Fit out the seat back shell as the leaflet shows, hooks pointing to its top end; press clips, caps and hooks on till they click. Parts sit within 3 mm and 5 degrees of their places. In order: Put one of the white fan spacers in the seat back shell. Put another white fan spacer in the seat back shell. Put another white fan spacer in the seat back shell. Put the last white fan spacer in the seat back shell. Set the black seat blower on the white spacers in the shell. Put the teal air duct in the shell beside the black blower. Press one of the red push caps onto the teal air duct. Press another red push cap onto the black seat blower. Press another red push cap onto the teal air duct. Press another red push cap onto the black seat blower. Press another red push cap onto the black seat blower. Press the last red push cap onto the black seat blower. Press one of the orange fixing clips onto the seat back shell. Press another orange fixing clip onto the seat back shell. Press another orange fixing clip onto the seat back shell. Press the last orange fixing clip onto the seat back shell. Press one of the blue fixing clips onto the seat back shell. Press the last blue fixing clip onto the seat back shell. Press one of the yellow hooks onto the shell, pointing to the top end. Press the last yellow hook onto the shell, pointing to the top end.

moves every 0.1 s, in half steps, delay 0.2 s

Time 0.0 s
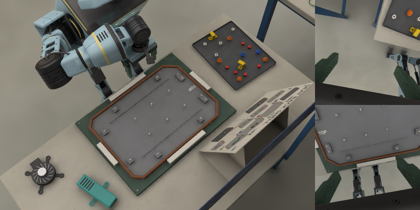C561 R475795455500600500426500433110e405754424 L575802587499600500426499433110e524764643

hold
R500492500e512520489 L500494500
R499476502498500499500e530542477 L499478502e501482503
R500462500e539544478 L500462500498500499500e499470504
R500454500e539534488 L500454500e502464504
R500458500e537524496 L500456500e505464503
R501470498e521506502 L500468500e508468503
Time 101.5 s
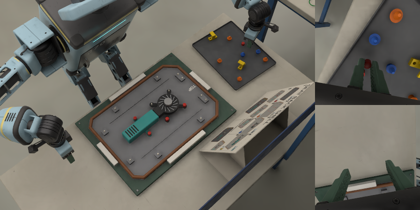C561 R403825378500600500434500575070e329782401 L595851523500600499448499415014e549782584

L427454451
L415476441
L408490436
L406498435e511488469
L406500435e512484460
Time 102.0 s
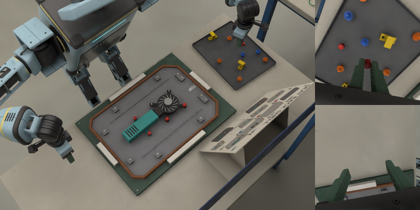C561 R403825379500600500434500575070e329782401 L577838511500600499448499415014e549779584

L406500435e514486454
L406502435e513488444
L406500435
L406498435
L405502437
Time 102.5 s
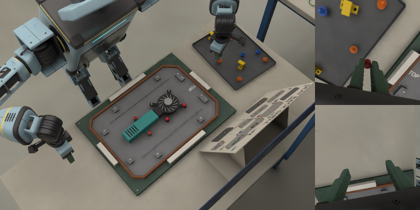C561 R403825378500600500434500575070e329782400 L552837494500600500448500415014e552776573

L406500435e505484414
L406500435
L406498435
L406500435
L408500436e480486397
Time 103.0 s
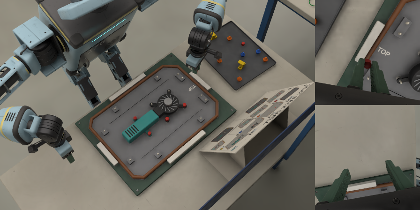C561 R403825378500600500434500575070e329781401 L526838476500600500448500415014e554773551

L408500436
L406498435
L405500437
L409502439e454496407
L415506441e451500415
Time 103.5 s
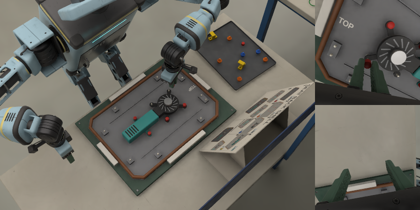C561 R403825379500600500434500575070e329782400 L501837459500600500448500415014e548770523

L423512446e450504423
L443518462
L467520478
L487514491
hold
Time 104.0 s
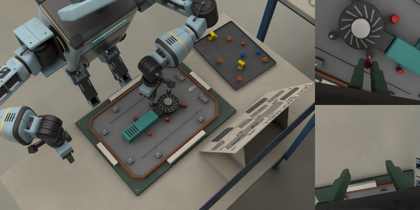C561 R403825378500600500434500575070e329782400 L481840446500600500448500415014e535771501

hold
L500500500502500501500
hold
hold
L503512499
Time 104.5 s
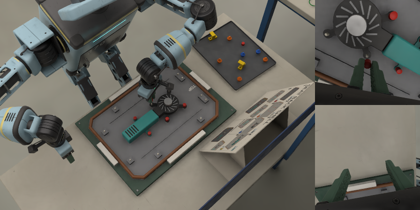C561 R403825379500600500434500575070e329782401 L480842445499600501448500415014e534772499

L503524499
L502530501
L500528500
L500522500
L500516500
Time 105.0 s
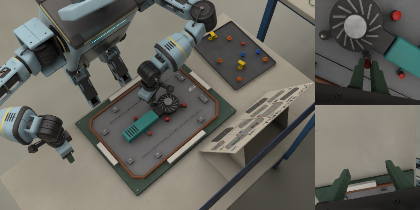C561 R403825378500600500434500575070e329782401 L481846445499600501448500415014e534775499

L500516500
L500524500
L500526500
L501528498
L501530498
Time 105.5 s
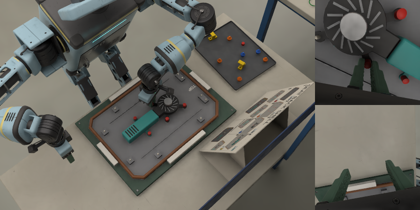C561 R403825379500600500434500575070e329782401 L481850445499600501448500415014e534778498

hold
hold
hold
L501518498e500500500
L501510498
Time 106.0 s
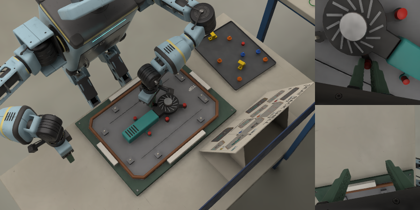C561 R403825379500600500434500575070e329782401 L481851445499600500448500415014e534778498

L501502498
L501496498
L501494498
hold
hold
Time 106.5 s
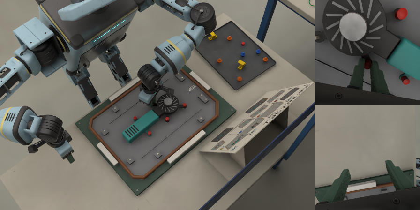C561 R403825378500600500434500575070e329782401 L481851445499600501448500415014e534777498

hold
L500494500500500500513
hold
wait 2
L500490500
L500468500
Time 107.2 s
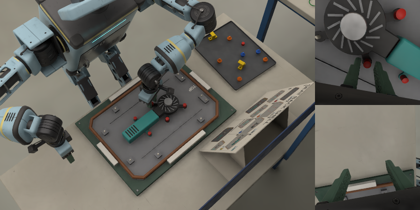C561 R403825379500600500434500575070e329782401 L481850445499600500448500415027e534777498

L514450512
L537448532500502500500
L561460548500506500500
L578478559500510500500e549484581
L585492567500512500500e550492594
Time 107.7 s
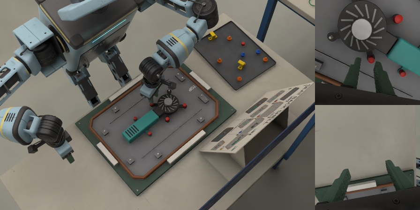C561 R403825378500600500434500575070e329782401 L484841448499600500447500415027e537772503

L587498568500512500500e545502598
L587500568501512498500e540506602
L587502568501514498500e531508600
L587500568500514500500e524506605
L587500568500512500500e516508605
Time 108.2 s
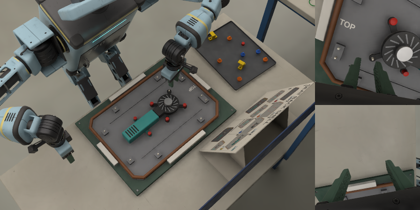C561 R403825379500600500434500575070e329782401 L507838465499600500439499421027e550771529

L587500568501512498500e510510603
L587502568503512499500e503516596
L587500568503512499500e497512594
L588500566500514500500e491510593
L587502568500514500500e487514588
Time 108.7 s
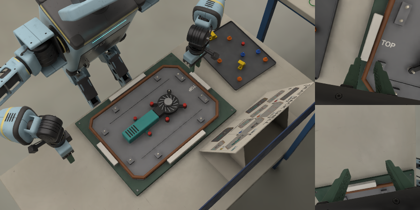C561 R403825379500600500434500575070e329782400 L530838484499600500429499429027e554774557

L587500568501512498500e484514578
L587500568501512498500e483512565
L587500568500514500500
L587502568500514500500
L587500568501512498500
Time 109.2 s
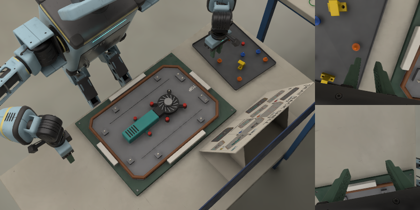C561 R403825379500600500434500575070e329782401 L551838500499600499422499437027e550777579

L585502567501512498500
L582506564501514498500
L578516559500512500500
L570530554500508500500
L553538540
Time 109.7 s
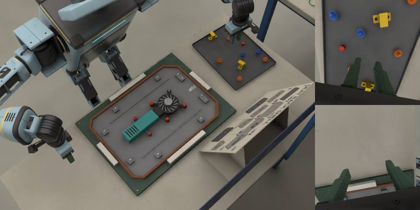C561 R403825379500600500434500575070e329782401 L575839518499600499415499447027e546781591

L529538522501502498500
L510528507
L502514501
hold
hold
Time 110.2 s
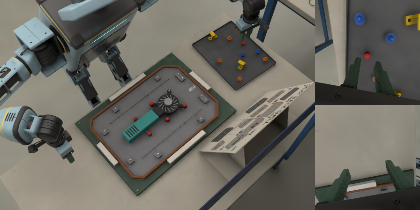C561 R403825379500600500434500575070e329782401 L589847529499600499412499452027e545783592

L500510500e501496498
L500520500e502496497
L501530498
L500538500
L500534500
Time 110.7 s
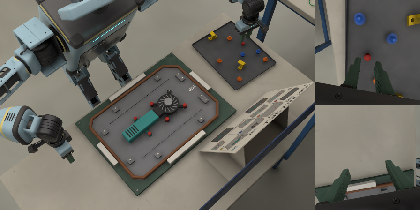C561 R403825378500600500434500575070e329781401 L589850529499600500412499452027e545783592

L500524500500500500474
L498514499
L498508499
hold
hold
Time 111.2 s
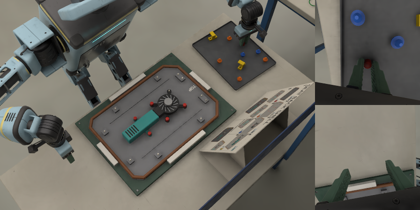C561 R403825379500600500434500575070e329782401 L589857529499600500412499452014e546784590

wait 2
L500482500
L497458498
L481436485
L462434474
L442448457500502500500
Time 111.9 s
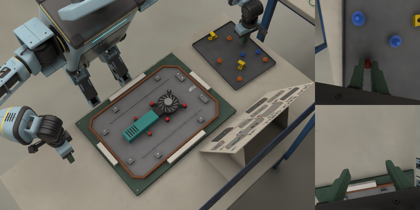C561 R403825378500600500434500575070e329782401 L589855529499600500412499452014e546783591

L427470444
L417486437500502500500e512488479
L415496436500504500500e514486468
L415498436e517488461
L414500435e518488455
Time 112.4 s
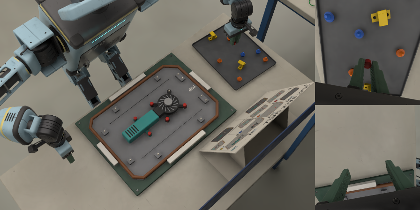C561 R403825379500600500434500575070e329782401 L572842516500600500412500453014e547781589

L415502433499502502500
L415500433499504502500
L414500435
L414500435500504500500
L415500433e513486415
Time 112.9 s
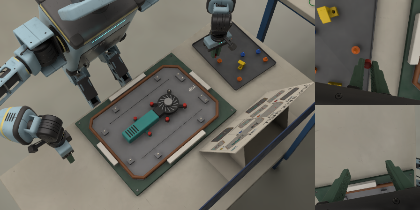C561 R403825379500600500434500575070e329782401 L549841499500600500411500455014e551778576

L414500435499502502500e508482412
Re500498500 L414500435499502502500
L415498436500504500500
L416498434
L417504437501502503500
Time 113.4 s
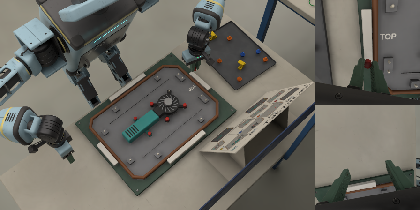C561 R403825379500600500434500575070e329782400 L526842482499600500410500457014e554774552

L420500439499502502500
L427500447
L447500460
L466502472
L483502486
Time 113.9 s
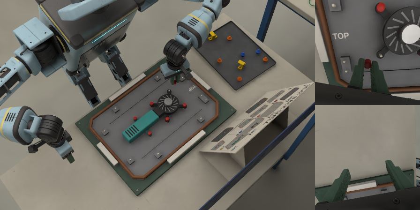C561 R403825378500600500434500575070e329782401 L504842465499600501409500459014e550773526

hold
hold
hold
hold
L502512501
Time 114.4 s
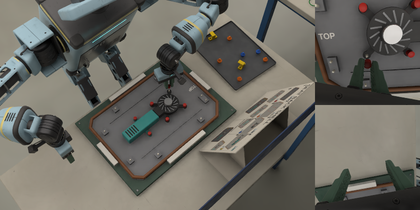C561 R403825379500600500434500575070e329782401 L499842462499600500409499459014e548774521

L502524501e499506497
L503530499
L501526498
L500522500
L500516500
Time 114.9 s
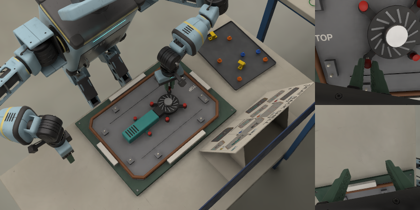C561 R403825379500600500434500575070e329782401 L500846462499600500409499459014e548775520

L500518500
L500522500
L500522500
L500526500
L500528500
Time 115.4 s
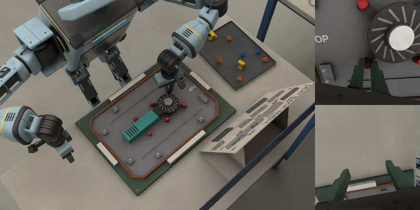C561 R403825379500600500434500575070e329782401 L499851462499600500409499459014e548778520

hold
L500528500
hold
L500526500
L500518500
L500512500
L500504500
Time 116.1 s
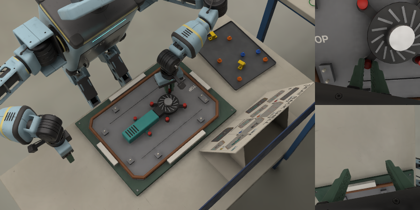C561 R403825379500600500434500575070e329782401 L499851462500600500409500459014e548778520

L500496500502500501500
hold
hold
hold
hold
L500496500500500500513
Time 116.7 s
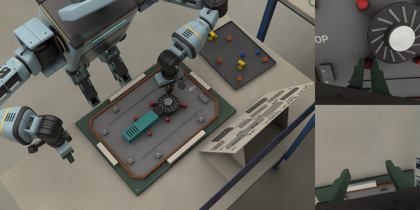C561 R403825378500600500434500575070e329782401 L499851462499600501409499459014e548779520

hold
hold
hold
L500496500
L500476500
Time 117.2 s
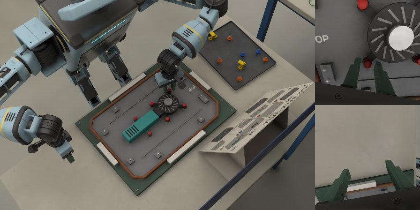C561 R403825379500600500434500575070e329782401 L499850462499600500409499459027e548778520

L504458505e502472511
L527458528e510468538
L551468553
L569482570
L574494576
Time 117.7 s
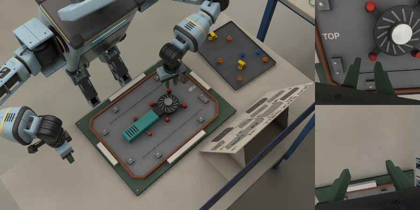C561 R403825378500600500434500575070e329782401 L503843465499600500409499459027e549774524

L576500580
L576502580e509506617
L578502578e499506613
L578502578e492512613
L578502578e484516603
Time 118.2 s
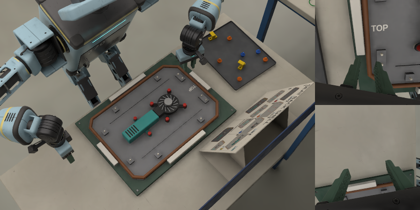C561 R403825378500600500434500575070e329782401 L523841486499600500409499459027e554775553

L576502580e478518598
L576502580e473518595
L576502580e468518587
L578502578e467518579
L578500578
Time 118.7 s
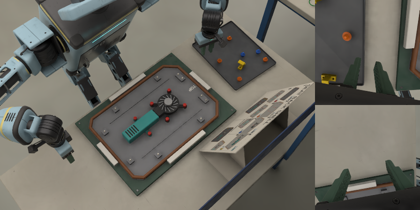C561 R403825379500600500434500575070e329782401 L544842507498600500409498459027e549779582

L576504577
L573506575
L569512570
L561518563
L543522543
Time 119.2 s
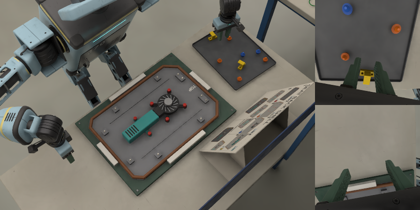C561 R403825379500600500434500575070e329782401 L565843528499600500409499459027e540783600

L524524526
L511516509
hold
hold
hold
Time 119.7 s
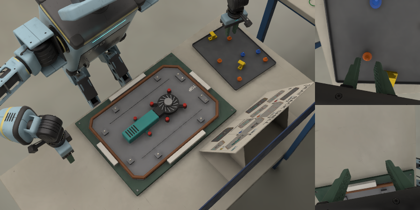C561 R403825378500600500434500575070e329782401 L573847536499600500409499459027e537785604

L500516500
L500532500
L500538500
L500534500500500500473
L500522500
L500510500
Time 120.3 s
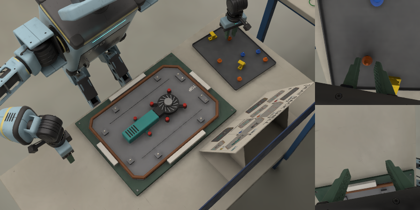C561 R403825378500600500434500575070e329782401 L573854537499600500409499459027e538785604

hold
hold
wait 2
L500480500
L497456498
L480436487
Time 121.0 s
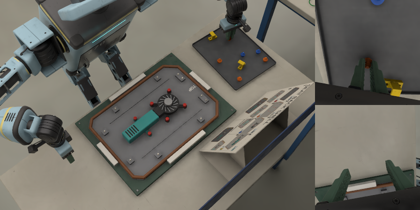C561 R403825378500600500434500575070e329782401 L573855537499600500409499459012e538786603

L459434475
L436450459
L420470447500500500500
L412486441
L409496439e527488463
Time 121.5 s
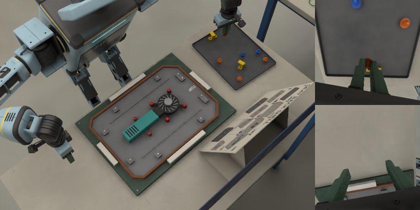C561 R403825379500600500434500575070e329782401 L562841530499600500409499459012e538784604

L409500439e532482452
L409500439e534478441
L406502439
L407500438
L407500438
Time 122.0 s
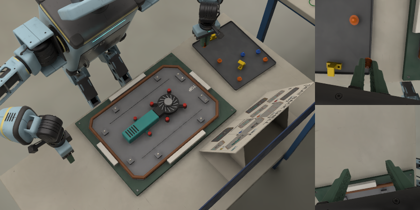C561 R403825379500600500434500575070e329781401 L538840514500600500409500459012e545781592

L409500439e530476397
L409500439
L407500438
L406500439
L409500442e491486369
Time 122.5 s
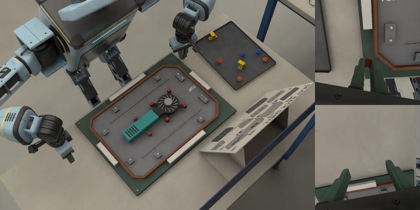C561 R403825379500600500434500575070e329782400 L513840497500600501409500459012e553775565

L415502443e483484378
L424504449
L442506461
L461508476
L482504488
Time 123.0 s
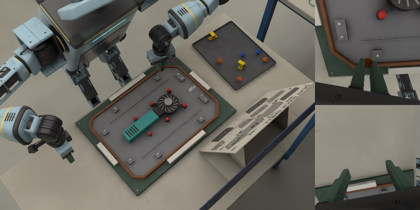C561 R403825378500600500434500575070e329781401 L490840483499600501409500459012e551771531

hold
hold
hold
L500512500
L502524501
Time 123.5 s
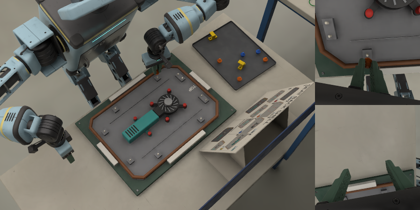C561 R403825379500600500434500575070e329781401 L486841480499600501409499459012e549772524

L503528499
L501528498
L500522500
L500516500
L500516500
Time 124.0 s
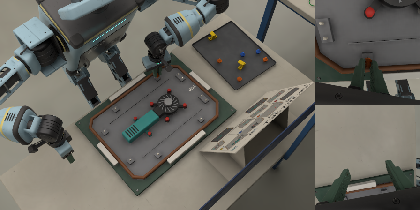C561 R403825379500600500434500575070e329781401 L487847480499600501409499459012e549776523

L500520500
L500522500
L500526500e499508494
hold
L500526500
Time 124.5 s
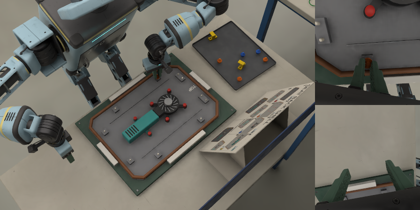C561 R403825379500600500434500575070e329781401 L487850480500600500409500459012e549778523

hold
hold
L500516500
L500510500
L500502500
L500496500
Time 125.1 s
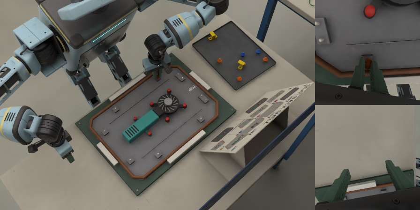C561 R403825379500600500434500575070e329782401 L487850480499600500409500459012e549777523

hold
hold
L500496500500500500514
hold
hold
hold
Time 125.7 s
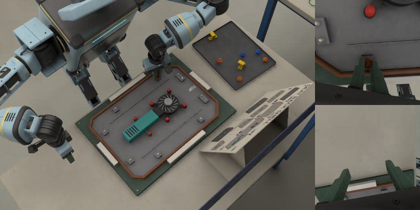C561 R403825378500600500434500575070e329782401 L487850480499600500409499459020e549777523

L500496500
L500476500
L506458502
L538458508
L572468515
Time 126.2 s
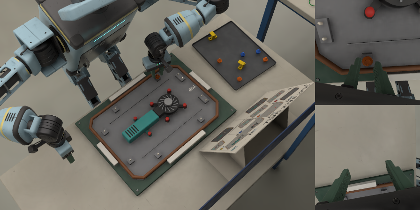C561 R403825378500600500434500575070e329782401 L487846480499600501409499459026e549776523

L595482520
L604492521e517500598
L605498522e510502593
L606500521
L608502522
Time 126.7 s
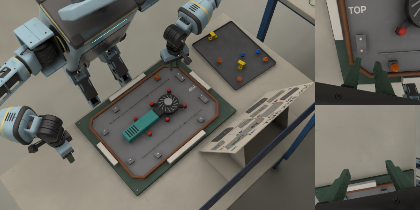C561 R403825379500600500434500575070e329782401 L508840485499600500409499459026e554773544

L608502522501500498500
L608500522
L608500522e494504552
L608502522e494502542
L606500521e495504526
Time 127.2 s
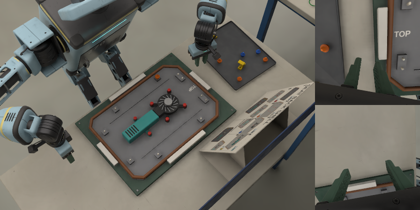C561 R403825379500600500434500575070e329782401 L538840490499600500409499459026e554776564

L606502521e497506519
L606502521e497504515
L606502521
L606500521
L606500521
